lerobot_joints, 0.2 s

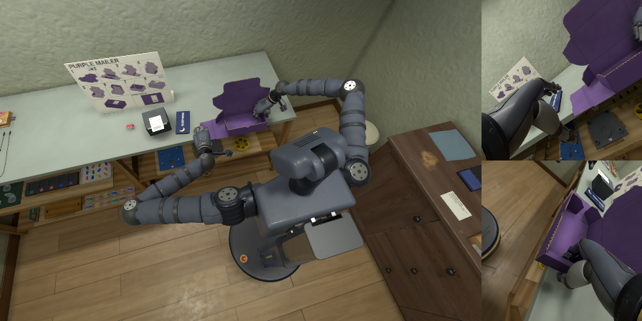R joints 107 25 -130 82 -41 42 126, 568 -87 822, -2 -14 -99, 12 98 -14, 17, tips 9 35 124, 16 66 124, 3 68 124, -12 69 121, -27 70 109. L joints 59 78 -78 144 6 -63 84, 474 248 887, 47 -2 -88, -88 5 -47, 96, tips 15 12 123, 21 -106 124, 4 -107 125, -12 -106 122, -28 -104 102. Torso joints 589. Base. Camera -113 254 1810, 42 -14 -90, -27 -96 2
{"right_j1.pos": 107.3, "right_j2.pos": 24.8, "right_j3.pos": -129.7, "right_j4.pos": 81.5, "right_j5.pos": -40.6, "right_j6.pos": 41.6, "right_j7.pos": 125.6, "right_grip.pos": 17, "right_thumb_x.pos": 9.1, "right_thumb_y.pos": 35.3, "right_thumb_z.pos": 123.5, "right_index_x.pos": 15.7, "right_index_y.pos": 65.8, "right_index_z.pos": 123.9, "right_middle_x.pos": 3.1, "right_middle_y.pos": 68.1, "right_middle_z.pos": 124.2, "right_ring_x.pos": -11.7, "right_ring_y.pos": 69.2, "right_ring_z.pos": 121.2, "right_little_x.pos": -26.9, "right_little_y.pos": 70.2, "right_little_z.pos": 108.8, "left_j1.pos": 59.3, "left_j2.pos": 78.3, "left_j3.pos": -78.4, "left_j4.pos": 143.6, "left_j5.pos": 6.1, "left_j6.pos": -62.7, "left_j7.pos": 83.7, "left_grip.pos": 100, "left_thumb_x.pos": 15.2, "left_thumb_y.pos": 12.4, "left_thumb_z.pos": 122.7, "left_index_x.pos": 21.0, "left_index_y.pos": -105.8, "left_index_z.pos": 124.2, "left_middle_x.pos": 4.2, "left_middle_y.pos": -106.5, "left_middle_z.pos": 125.3, "left_ring_x.pos": -12.0, "left_ring_y.pos": -106.5, "left_ring_z.pos": 121.6, "left_little_x.pos": -28.3, "left_little_y.pos": -104.4, "left_little_z.pos": 102.2, "t1.pos": 589.0, "forward.pos": 0.0, "left.pos": 0.0, "turn_left.pos": 0.0}

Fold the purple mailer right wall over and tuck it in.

{"right_j1.pos": 107.3, "right_j2.pos": 24.8, "right_j3.pos": -129.7, "right_j4.pos": 81.5, "right_j5.pos": -40.6, "right_j6.pos": 41.6, "right_j7.pos": 125.6, "right_grip.pos": 26, "right_thumb_x.pos": 13.1, "right_thumb_y.pos": 26.4, "right_thumb_z.pos": 124.0, "right_index_x.pos": 19.4, "right_index_y.pos": 66.7, "right_index_z.pos": 124.9, "right_middle_x.pos": 3.7, "right_middle_y.pos": 67.5, "right_middle_z.pos": 125.2, "right_ring_x.pos": -12.7, "right_ring_y.pos": 67.2, "right_ring_z.pos": 121.3, "right_little_x.pos": -27.9, "right_little_y.pos": 69.3, "right_little_z.pos": 108.8, "left_j1.pos": 59.2, "left_j2.pos": 78.3, "left_j3.pos": -78.5, "left_j4.pos": 143.6, "left_j5.pos": 6.0, "left_j6.pos": -62.7, "left_j7.pos": 83.7, "left_grip.pos": 100, "left_thumb_x.pos": 15.3, "left_thumb_y.pos": 12.5, "left_thumb_z.pos": 122.7, "left_index_x.pos": 21.1, "left_index_y.pos": -105.8, "left_index_z.pos": 124.3, "left_middle_x.pos": 4.1, "left_middle_y.pos": -106.9, "left_middle_z.pos": 125.1, "left_ring_x.pos": -12.1, "left_ring_y.pos": -106.4, "left_ring_z.pos": 121.7, "left_little_x.pos": -28.4, "left_little_y.pos": -104.3, "left_little_z.pos": 102.4, "t1.pos": 589.0, "forward.pos": 0.0, "left.pos": 0.0, "turn_left.pos": 0.0}
